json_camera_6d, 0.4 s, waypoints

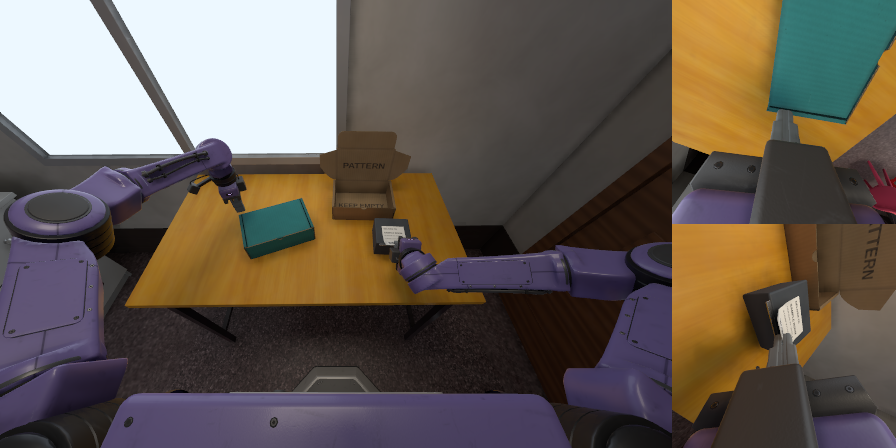R 196 65 693, 4 -21 98, 3 -98 -21, 0. L -326 -55 760, 0 61 79, 37 73 -57, 0. Base. Head 0 52. Camera 1457, 0 -62 -79
{"right": {"position": [0.196, 0.065, 0.693], "rotation": [-0.999, -0.037, 0.029, 0.031, -0.978, -0.206], "gripper": 0.000}, "left": {"position": [-0.326, -0.055, 0.760], "rotation": [0.930, -0.290, 0.228, 0.369, 0.733, -0.571], "gripper": 0.000}, "base": [0.000, 0.000, 0.000], "head": [0.002, 0.906]}

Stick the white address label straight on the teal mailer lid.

{"right": {"position": [0.193, 0.049, 0.657], "rotation": [-0.999, -0.038, 0.029, 0.032, -0.978, -0.208], "gripper": 0.000}, "left": {"position": [-0.326, -0.055, 0.759], "rotation": [0.930, -0.290, 0.228, 0.369, 0.734, -0.571], "gripper": 0.000}, "base": [0.000, 0.000, 0.000], "head": [0.002, 0.906]}
